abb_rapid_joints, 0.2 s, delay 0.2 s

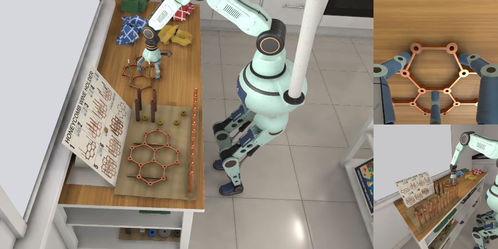R joints 24 47 93 6 32 -79, 474 -222 15, 1 0 -100, 63 77 0, 98, tips 0 -58 147, 46 27 147, -52 29 146. Torso joints 268. Base. Camera 570 1184 1189, -14 -65 -75, -99 15 6
MoveAbsJ [23.5,47.2,92.6,6.1,32.4,-79.1], vmax, fine, tool0;
g_MoveTo 97.7;
Set_thumb [0.0,-58.1,147.1];
Set_index [46.3,26.7,146.8];
Set_middle [-51.6,28.6,146.4];
Set_torso [267.7];
Set_base [0.0,0.0,0.0];

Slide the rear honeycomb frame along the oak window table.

MoveAbsJ [23.9,40.7,109.7,8.7,22.2,-82.6], vmax, fine, tool0;
g_MoveTo 83.0;
Set_thumb [0.0,-56.1,147.1];
Set_index [45.2,26.6,146.8];
Set_middle [-45.5,26.6,147.4];
